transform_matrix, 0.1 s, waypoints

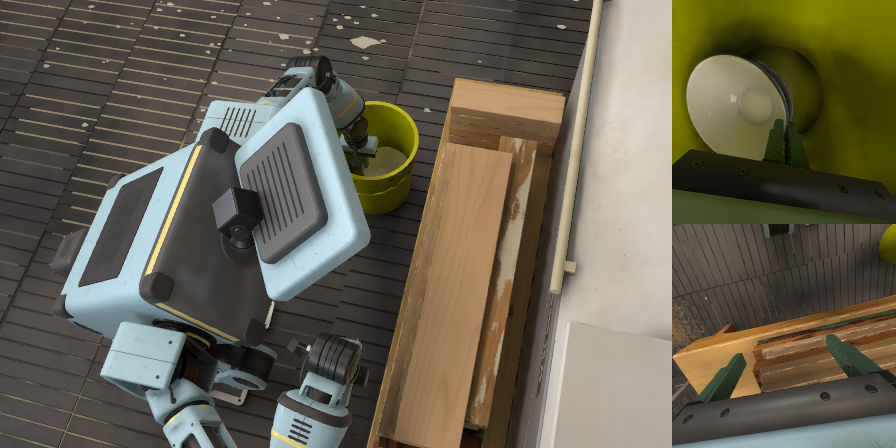R 470 -182 705, 0 6 -100, 0 100 6, 110. L 259 624 116, 10 -2 -99, -99 2 -10, 4. Camera 670 -486 2056, -20 41 -89, 96 26 -10
right matrix: -1.000 -0.004 0.004 0.470 -0.004 0.998 0.059 -0.182 -0.004 0.059 -0.998 0.705; gripper: 0.110
left matrix: -0.023 -0.995 0.099 0.259 -1.000 0.021 -0.022 0.624 0.020 -0.099 -0.995 0.116; gripper: 0.004

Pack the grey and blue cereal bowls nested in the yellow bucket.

right matrix: -1.000 -0.003 0.004 0.471 -0.003 0.998 0.059 -0.182 -0.004 0.059 -0.998 0.705
left matrix: -0.020 -0.995 0.095 0.261 -1.000 0.018 -0.019 0.625 0.017 -0.096 -0.995 0.104; gripper: 0.006
